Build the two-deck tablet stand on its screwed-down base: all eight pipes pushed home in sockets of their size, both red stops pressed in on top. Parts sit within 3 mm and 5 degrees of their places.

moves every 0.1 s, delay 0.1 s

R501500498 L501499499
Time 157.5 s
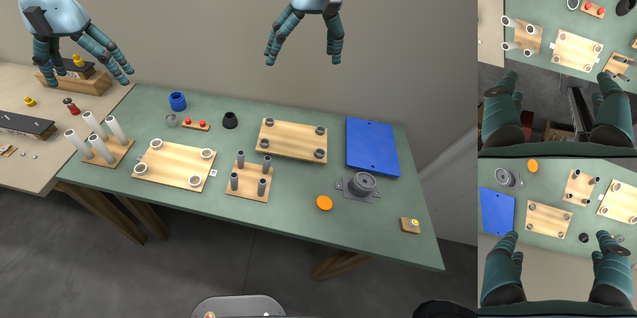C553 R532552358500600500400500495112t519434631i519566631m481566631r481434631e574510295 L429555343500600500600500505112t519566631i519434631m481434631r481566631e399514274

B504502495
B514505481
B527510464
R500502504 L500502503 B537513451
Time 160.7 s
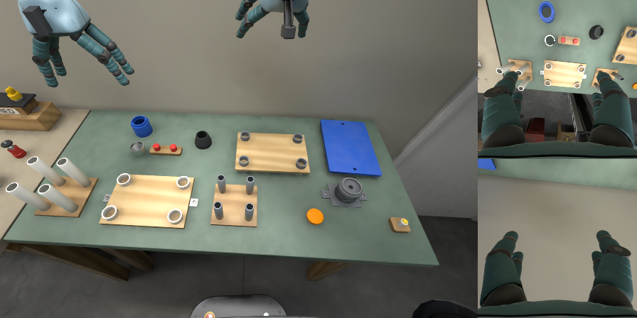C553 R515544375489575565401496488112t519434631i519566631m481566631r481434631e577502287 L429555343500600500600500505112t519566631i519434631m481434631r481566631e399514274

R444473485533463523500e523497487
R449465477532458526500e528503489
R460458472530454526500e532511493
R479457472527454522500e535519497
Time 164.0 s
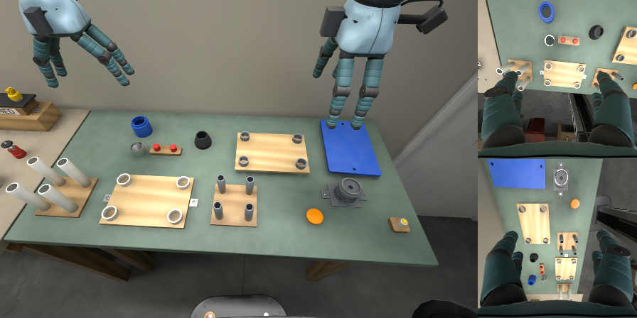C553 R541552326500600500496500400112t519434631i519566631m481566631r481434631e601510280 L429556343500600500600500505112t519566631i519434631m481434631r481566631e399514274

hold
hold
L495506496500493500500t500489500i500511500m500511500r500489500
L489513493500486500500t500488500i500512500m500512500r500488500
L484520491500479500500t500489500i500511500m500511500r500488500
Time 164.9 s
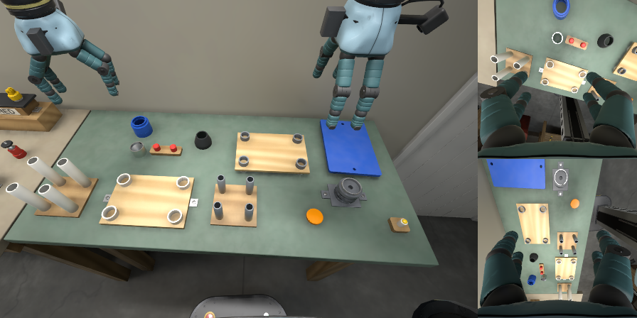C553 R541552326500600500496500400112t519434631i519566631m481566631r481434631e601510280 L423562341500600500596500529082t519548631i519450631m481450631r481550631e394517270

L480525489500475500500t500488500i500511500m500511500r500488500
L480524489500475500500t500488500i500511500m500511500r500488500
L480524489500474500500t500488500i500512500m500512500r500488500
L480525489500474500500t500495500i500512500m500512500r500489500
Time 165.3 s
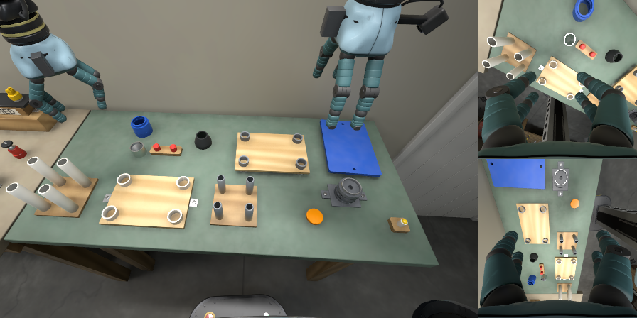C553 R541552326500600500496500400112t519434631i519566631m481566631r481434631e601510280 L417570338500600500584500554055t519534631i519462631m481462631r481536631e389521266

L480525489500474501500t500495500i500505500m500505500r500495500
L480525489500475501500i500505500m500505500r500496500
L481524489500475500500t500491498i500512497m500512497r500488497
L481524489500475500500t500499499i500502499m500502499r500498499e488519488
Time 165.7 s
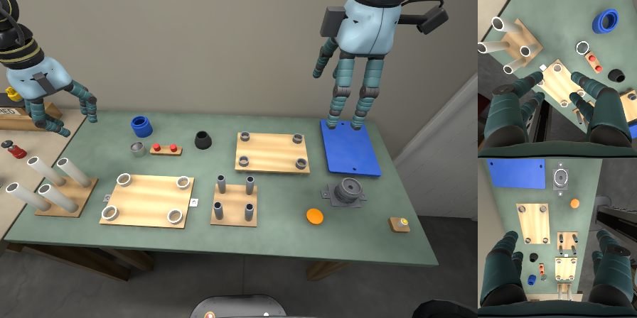C553 R541552326500600500496500400112t519434631i519566631m481566631r481434631e601510280 L411578335500600500566500575039t519526631i519472631m481472631r481528631e385525262

L481524489500475500500t500501500i500501500m500501500e489521490
L480525489500475500500i500497501m500497501r500504501
L480525489500475500500m500498501
L480525489500475501500
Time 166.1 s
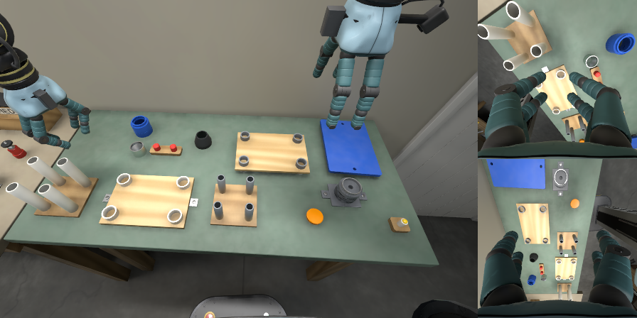C553 R541552326500600500496500400112t519434631i519566631m481566631r481434631e601510280 L405586331500600500544500590034t519525631i519475631m481475631r481525630e381530258

L480524489500475501500
L481523490500475501500
L483521491500477500500
L488515493500484500500e496511494
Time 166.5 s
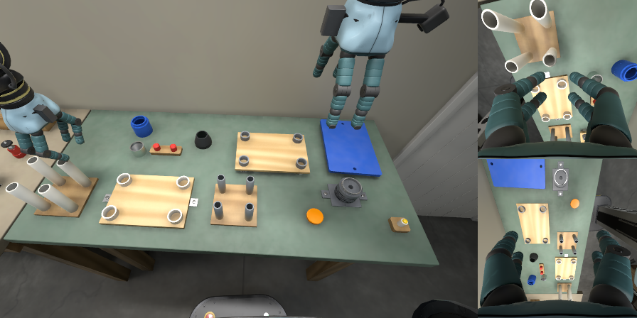C553 R541552326500600500496500400112t519434631i519566631m481566631r481434631e601510280 L398594328500600500518500598035t519525631i519475631m481474631r481526631e379535254

L493509495500491500500
hold
hold
hold
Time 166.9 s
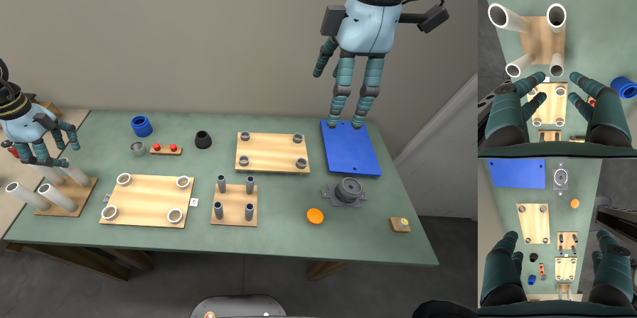C553 R541552326500600500496500400112t519434631i519566631m481566631r481434631e601510280 L395598327500600500504500600035t519525631i519475631m481474631r481526631e378537252

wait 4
L502498498
hold
hold
hold
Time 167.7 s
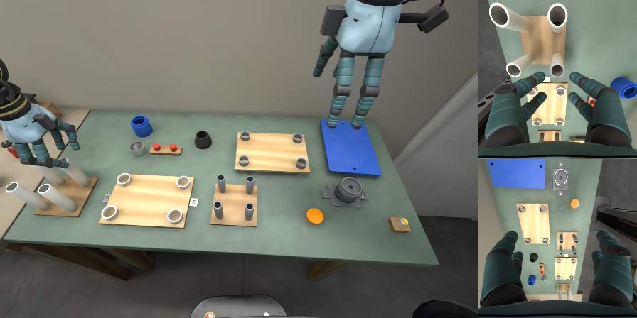C553 R541552326500600500496500400112t519434631i519566631m481566631r481434631e601510280 L395597327500600500504500600035t519525631i519475631m481474631r481526631e378537252

hold
L502509498
L503519498
L503528498
L502530498
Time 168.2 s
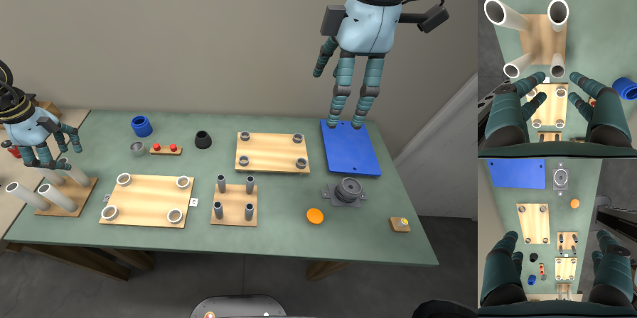C553 R541552326500600500496500400112t519434631i519566631m481566631r481434631e601510280 L396599326500600500504500600035t519525631i519475631m481474631r481526631e378538252

L501522499
hold
hold
Lt500495500i500505500m500505500r500495500
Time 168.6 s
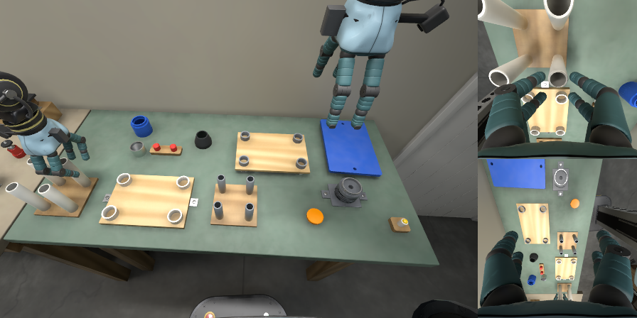C553 R541552326500600500496500400112t519434631i519566631m481566631r481434631e601510280 L396607326500600500504500600035t519526631i519475631m481474631r481526631e378539253

hold
Lm500505500r500495500
Li500504499m500505499r500496499
L500498499t500494498i500509497m500510497r500491497
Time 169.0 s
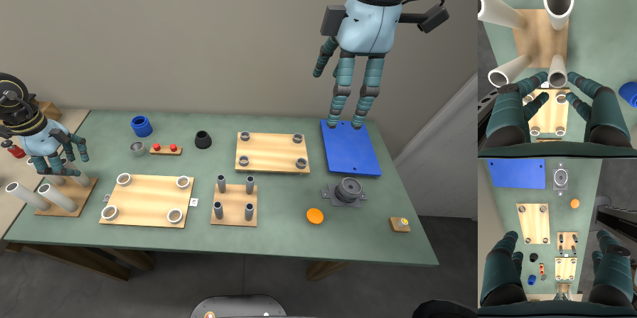C553 R541552326500600500496500400112t519434631i519566631m481566631r481434631e601510280 L396608326500600500504500600026t519521631i519479631m481479631r481521631e378540253

L500489499t500498499i500503499m500503499r500497499
L501478499t500495498i500507498m500507498r500493498
L504472499t500493498i500511497m500508497r500492498
L510471498
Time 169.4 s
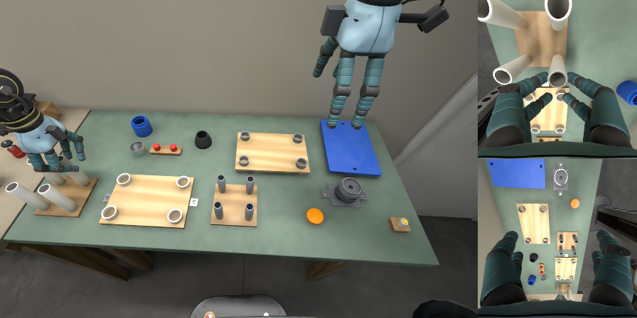C553 R541552326500600500496500400112t519434631i519566631m481566631r481434631e601510280 L396605326500600500504500600022t519520630i519481630m481485630r481516629e378539252

L525476498r500494498
L541482498t500495499i500509497m500500501r500499500
L556489499t500496500i500506499m500496502r500503502e509487519
L565493499t500497500i500505499m500495502r500506502e512485524
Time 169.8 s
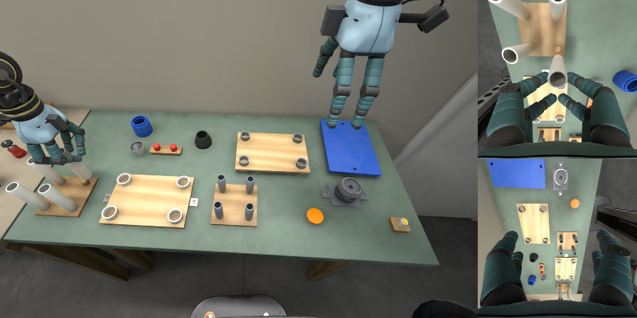C553 R541552326500600500496500400112t519434631i519566631m481566631r481434631e601510280 L403597326500600500504500600021t519519630i519482630m481491628r481509628e378537253

L570497498t500498500i500503499m500495502r500506502e516484529
L572499498i500503499m500495501r500505501e519484532
L573500497t500499499i500502499m500496501r500504501
R501499499 L573500498t500499500m500497501r500503501
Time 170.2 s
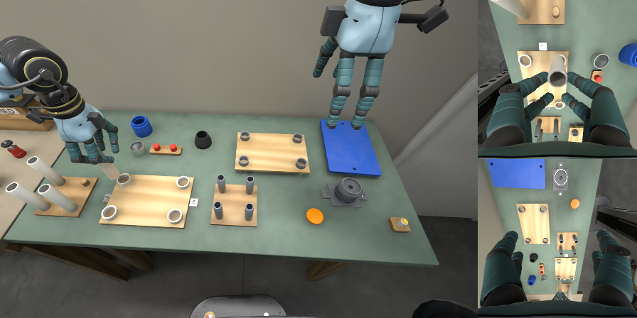C553 R541552326500600500496500400112t519434631i519566631m481566631r481434631e601510280 L424596327499600500504500600022t519519631i519481631m481486630r481515630e382533261

L573501497i500502500m500498501r500503501
L573501498t500499500m500498501
L572503498i500501500
L569505498e540491536
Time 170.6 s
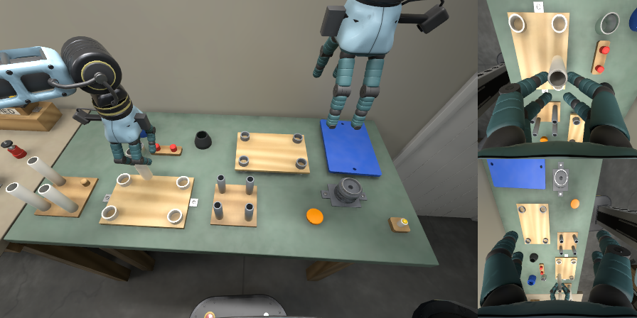C553 R541552326500600500496500400112t519434631i519566631m481566631r481434631e601510280 L446597327499600500504500600023t519520631i519481631m481483630r481518631e391529273

L558509498m500499500
L545512498r500501500
L528510498
hold
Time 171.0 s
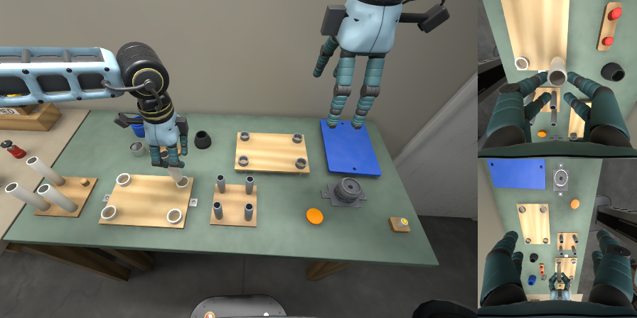C553 R541552326500600500496500400112t519434631i519566631m481566631r481434631e601510280 L464599327499600499504501600023t519520631i519480631m481482631r481518631e402527283

hold
hold
Lt500500499
hold
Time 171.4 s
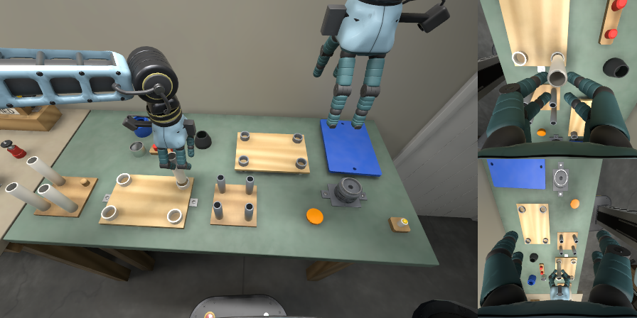C553 R541552326500600500496500400112t519434631i519566631m481566631r481434631e601510280 L466600327500600500504500600023t519520631i519480631m481482631r481519631e404527285

hold
Lt500498500i500503499m500501500r500498500
Lt500495499i500508497m500506498r500494498
Lt500492498i500513495m500511496r500489496
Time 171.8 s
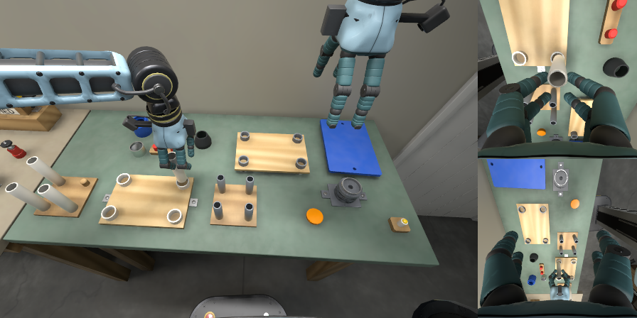C553 R541552326500600500496500400112t519434631i519566631m481566631r481434631e601510280 L466600327500600500504500600023t519520631i519481631m481483631r481518631e404527285

Lt500494498i500510496m500508497r500492497
Lt500495499i500507498m500502499r500498499
Lt500497499i500505499m500497501r500503501
Lt500498500i500503499m500495502r500505502
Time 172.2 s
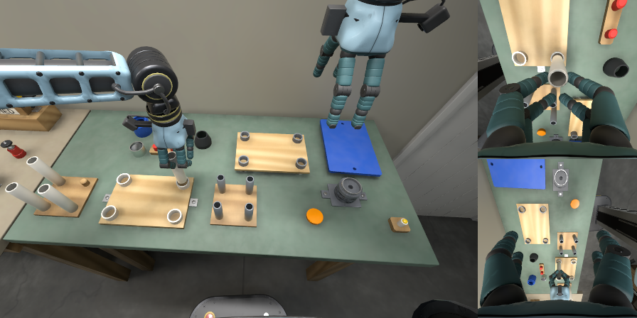C553 R541552326500600500496500400112t519434631i519566631m481566631r481434631e601510280 L466600327500600500504500600021t519519631i519482630m481490628r481511628e404527285

L499500499i500503499m500495502r500505502
Lt500499500i500503500m500496502
Li500502500m500497501r500503501
hold
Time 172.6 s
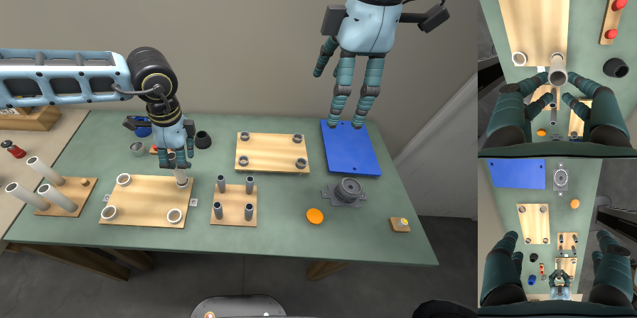C553 R541552326500600500496500400112t519434631i519566631m481566631r481434631e601510280 L466600327500600500504500600022t519520631i519481631m481485630r481516630e404527285

Lt500499500m500498501r500502501
hold
Li500502499
Lm500499500r500501500
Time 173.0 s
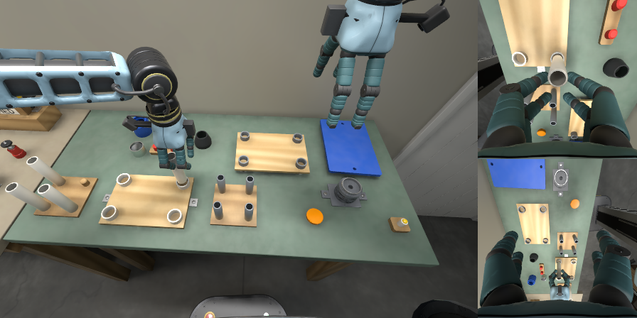C553 R541552326500600500496500400112t519434631i519566631m481566631r481434631e601510280 L466600327500600500504500600023t519520631i519481631m481483631r481518631e404527285

L499500499i500501500
L499501498
L499504498
L499507498
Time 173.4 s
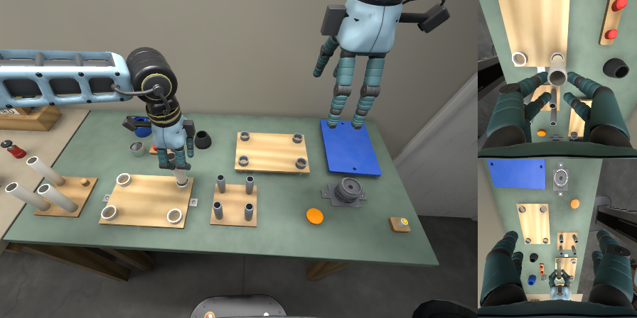C553 R541552326500600500496500400112t519434631i519566631m481566631r481434631e601510280 L466601326500600500504500600023t519520631i519480631m481482631r481518631e404527285

L500510498
L501511499
L501511499
L501509499
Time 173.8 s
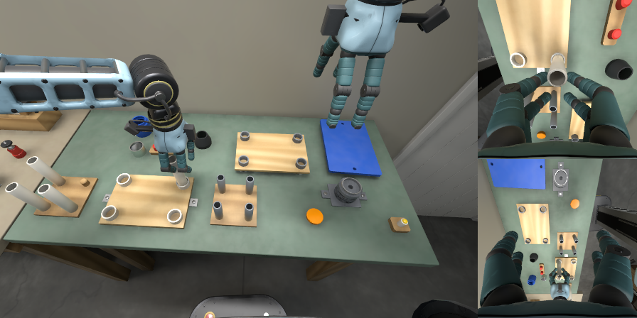C553 R541552326500600500496500400112t519434631i519566631m481566631r481434631e601510280 L466604326500600500504500600023t519520631i519480631m481482631r481518631e404528286

L501507499
hold
L501503499t500499500i500501500
L500504499t500501500i500499500
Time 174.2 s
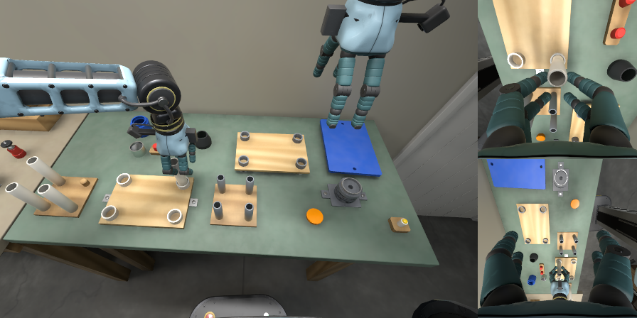C553 R541552326500600500496500400112t519434631i519566631m481566631r481434631e601510280 L466606326500600500504500600023t519520631i519480631m481482631r481518631e404529286

L497510499t500502500i500498500m500498500r500502500
L491518500t500505500i500495500m500495500r500505500
L486527500t500505500i500494500m500493500r500506500
L484535500m500494500r500505500
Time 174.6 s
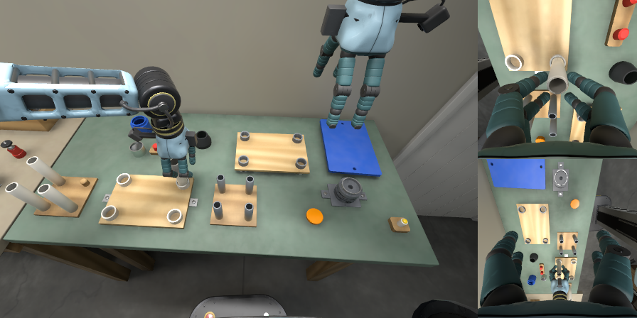C553 R541552326500600500496500400112t519434631i519566631m481566631r481434631e601510280 L465610327500600500504500600029t519523631i519478631m481480631r481521631e404531286

L487537500i500498500
L491534499m500498500r500502500
L496528499
L499522498
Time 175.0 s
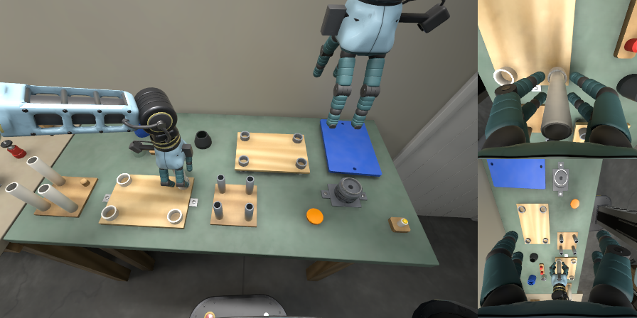C553 R541552326500600500496500400112t519434631i519566631m481566631r481434631e601510280 L461619327500600500504500600035t519525631i519474632m481475631r481525631e403535287

L500517499
L500515499
L499514499e505504504
L499514499
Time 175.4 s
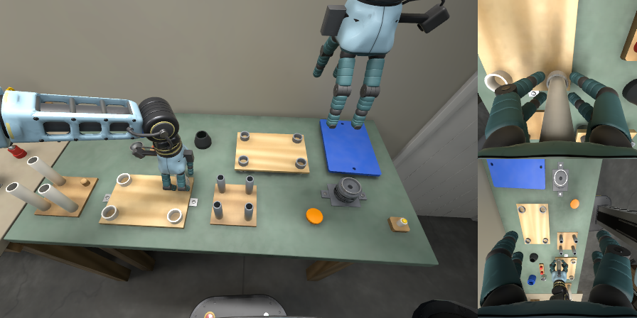C553 R541552326500600500496500400112t519434631i519566631m481566631r481434631e601510281 L461625327500600500504500600035t519525631i519474632m481475631r481525631e403538288

hold
hold
hold
hold
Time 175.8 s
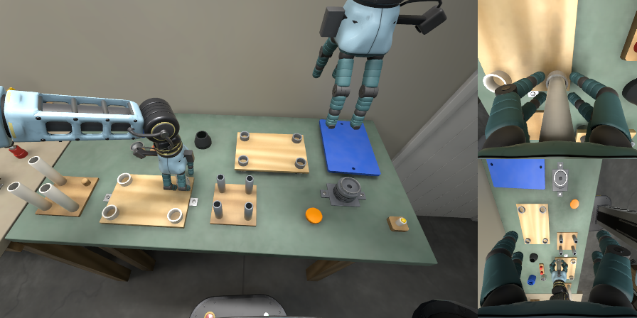C553 R541552327500600500496500400112t519434631i519566631m481566631r481434631e600510282 L461625328500600501504499600035t519525631i519474632m481475631r481525631e404538289

L498500498
L498485498
L499464499
L500443499
L500432498
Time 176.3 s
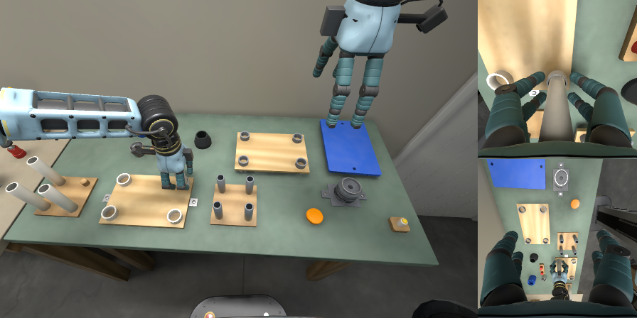C553 R541552326500600500496500400112t519434631i519566631m481566631r481434631e601510280 L461622327500600500504500600035t519525631i519474632m481475631r481525631e403536287

L499434496
L492447496
L483462494
L465476490e475493474
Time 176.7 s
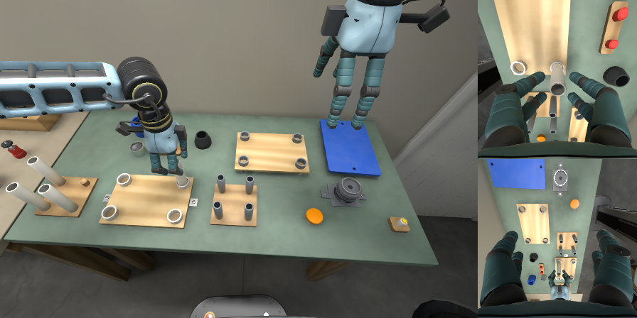C553 R541552326500600500496500400112t519434631i519566631m481566631r481434631e601510280 L460602327500600500504500600035t519525631i519474632m481475631r481525631e400529283

L448485485500499500500e464501463
L435492480e459506454
L428497478
L426500478
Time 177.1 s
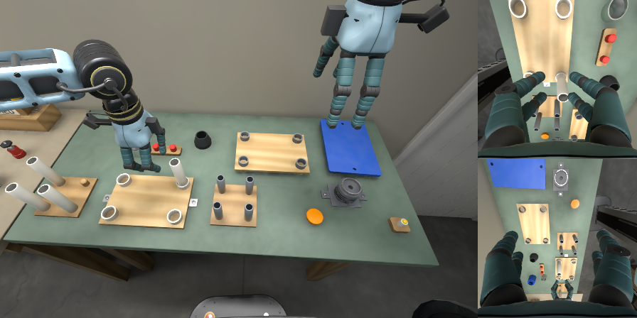C553 R541552326500600500496500400112t519434631i519566631m481566631r481434631e601510280 L447596323500600501504499600035t519525631i519474632m481475631r481525631e390528272

L425502478
L425503478
L425503478
L426503478
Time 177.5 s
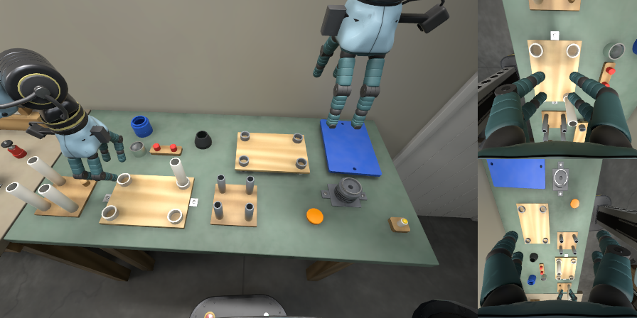C553 R541552326500600500496500400112t519434631i519566631m481566631r481434631e601510280 L425596317501600501503499600035t519525631i519474632m481475631r481525631e379535255

L428503478
L437502480
L449502484
L467501489
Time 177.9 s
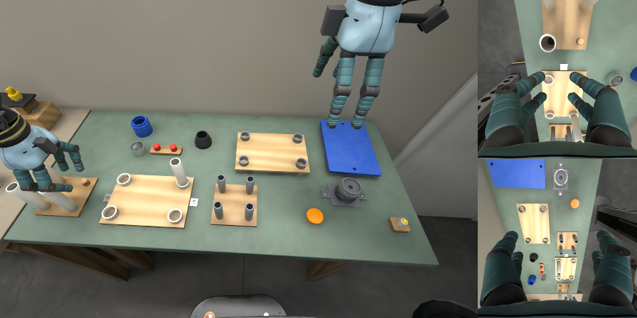C553 R541552326500600500496500400112t519434631i519566631m481566631r481434631e601510280 L405597311501600501503499600035t519525631i519474632m481475631r481525631e374544238

hold
hold
hold
hold
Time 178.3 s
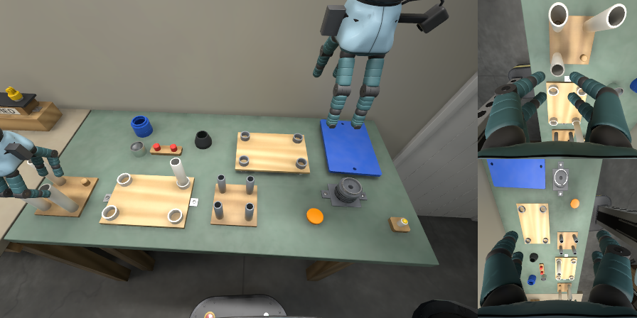C553 R541552326500600500496500400112t519434631i519566631m481566631r481434631e601510280 L394597308501600500503500600035t519525631i519474632m481475631r481525631e374547234

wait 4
L502499499
hold
hold
hold
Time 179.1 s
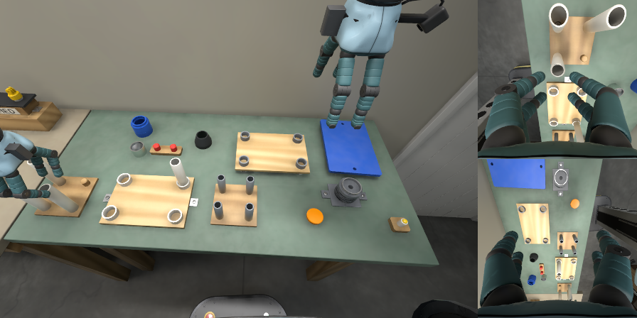C553 R541552326500600500496500400112t519434631i519566631m481566631r481434631e601510280 L395597308500600500503500600035t519525631i519474632m481475631r481525631e374547234

hold
L501510500
L502520500
L502528500
L502529499
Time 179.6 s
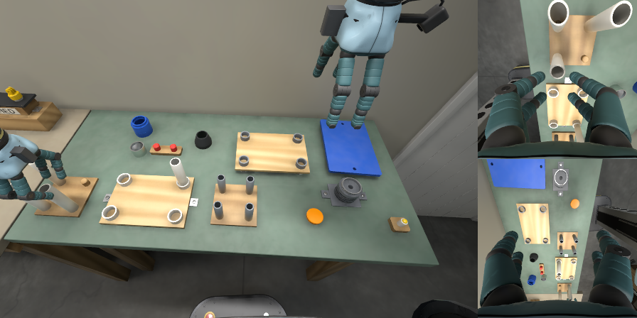C553 R541552326500600500496500400112t519434631i519566631m481566631r481434631e601510280 L395600308500600500503500600035t519525631i519474632m481475631r481525631e374547234

L501522499
hold
hold
Lt500495499i500506499m500505500r500496500
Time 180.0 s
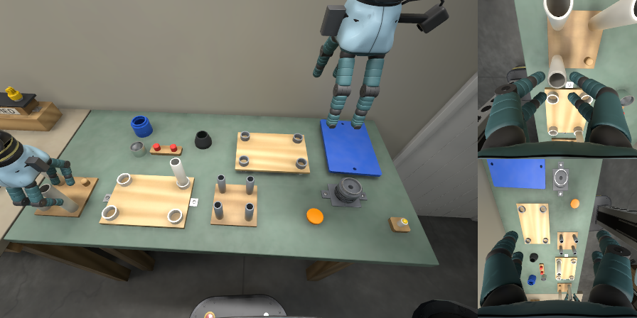C553 R541552326500600500496500400112t519434631i519566631m481566631r481434631e601510280 L395608308500600500503500600035t519525631i519474632m481475631r481525631e374548234

Lt500495499
Lt500495500i500505500r500496500
Lt500499500i500503500
Lt500496499i500508498m500507498r500493498
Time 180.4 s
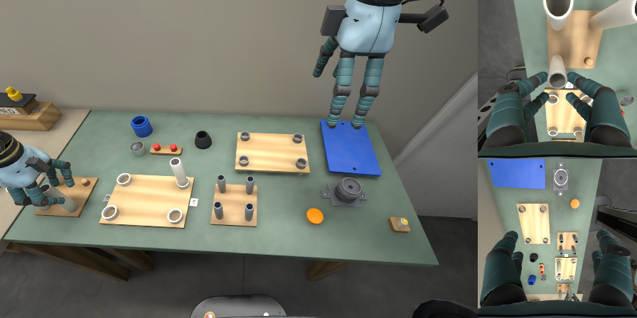C553 R541552326500600500496500400112t519434631i519566631m481566631r481434631e601510280 L395608308500600500503500600025t519521631i519479631m481479631r481522631e374548234

Lt500492497i500513495m500513496r500488496
L501497499t500495499i500508498m500507498r500493498
L501488499t500495499i500507498m500504499r500496499
L501478499
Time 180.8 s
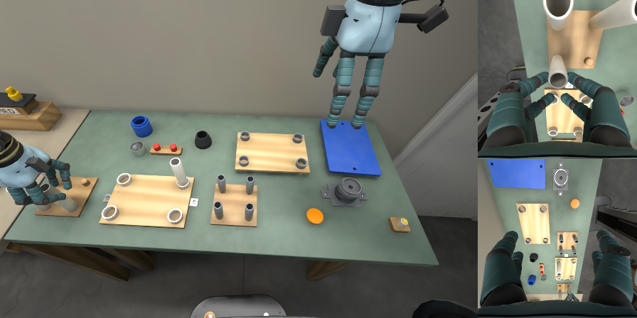C553 R541552326500600500496500400112t519434631i519566631m481566631r481434631e601510280 L395608308500600500503500600022t519520630i519482630m481488628r481513628e374548234

L504472499t500496499i500505499m500498501r500502501
L510471498t500498499i500504499m500497501r500503501
L525476496
L541482495t500498500m500497501
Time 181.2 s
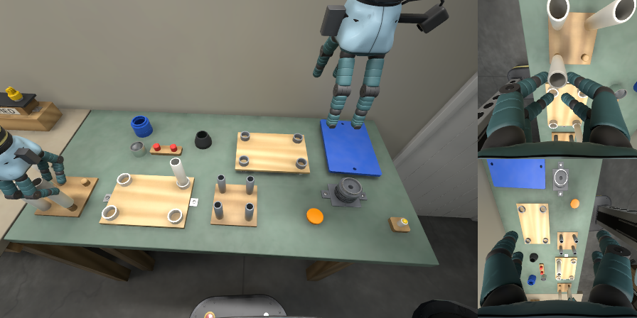C553 R541552326500600500496500400112t519434631i519566631m481566631r481434631e601510280 L396600308500600501503499600023t519520630i519481631m481486629r481515629e374547234

L556489493i500503499r500502501
L565494493i500504499r500501501
L570497492t500496499i500505499m500501500e506480532
L572499491e509476538
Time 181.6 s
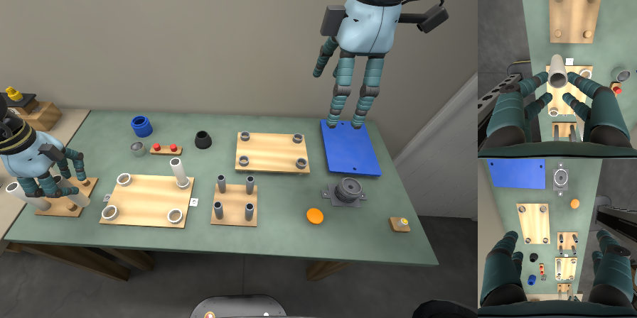C553 R541552326500600500496500400112t519434631i519566631m481566631r481434631e601510280 L412596307499600501503499600023t519520631i519481631m481484630r481516630e374544239

L572500491t500497499i500504499m500499500e513473543
L571501491i500503499r500501500e518472547
L572501491t500499500m500498501
L572501491m500498501r500502501
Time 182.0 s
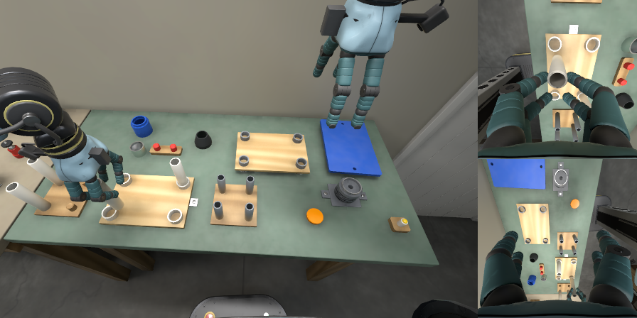C553 R541552326500600500496500400112t519434631i519566631m481566631r481434631e601510280 L434596305499600500503500600023t519519631i519481631m481484630r481517630e378537251

L572503491i500502500
L569506491
L559509492500501498500m500499500r500501500
L545512494
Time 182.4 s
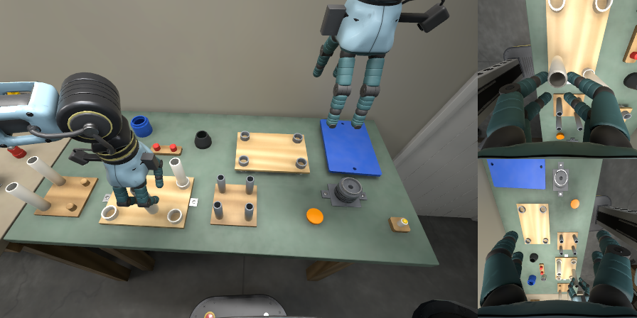C553 R541552326500600500496500400112t519434631i519566631m481566631r481434631e601510280 L456597303499600500503500600024t519520631i519480632m481483631r481518631e387529268

L528510496
hold
L506503498500500499500
Le503497502
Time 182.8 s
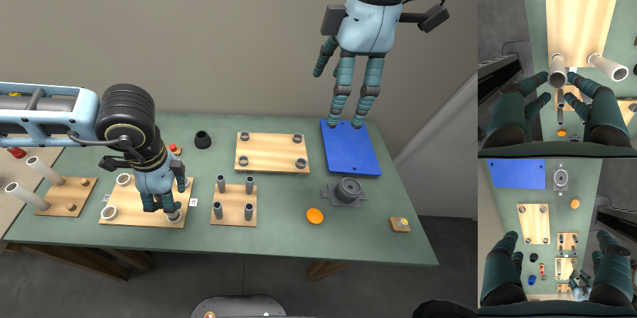C553 R541552326500600500496500400112t519434631i519566631m481566631r481434631e601510280 L465600302500600500504500600024t519520631i519480632m481482631r481519631e394527277

Lt500499500i500502499
hold
hold
hold
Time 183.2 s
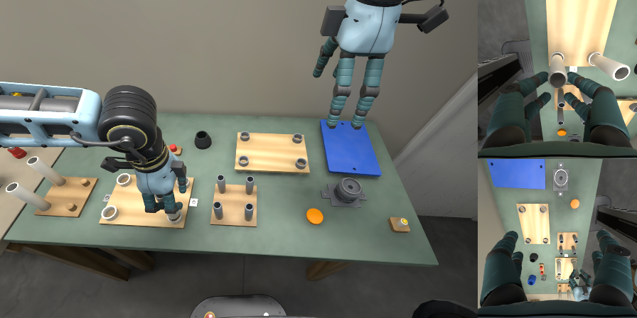C553 R541552326500600500496500400112t519434631i519566631m481566631r481434631e601510280 L465601302500600500504500600024t519520631i519480631m481482631r481519631e395527277

hold
hold
L499499499
hold
